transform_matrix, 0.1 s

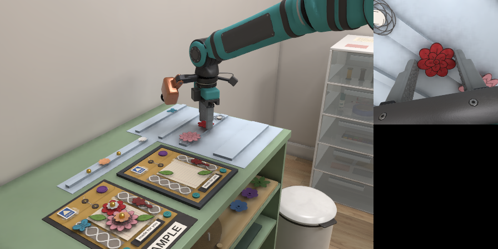R 651 -309 23, 0 1 -100, -65 76 0, 52. Camera 290 671 494, 36 -83 -42, -92 -39 -2
matrix: -0.762 -0.647 0.003 0.651 -0.647 0.762 0.007 -0.309 -0.006 0.003 -1.000 0.023; gripper: 0.052

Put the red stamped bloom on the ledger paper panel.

matrix: -0.762 -0.648 0.004 0.648 -0.648 0.762 0.006 -0.270 -0.006 0.002 -1.000 0.042; gripper: 0.046
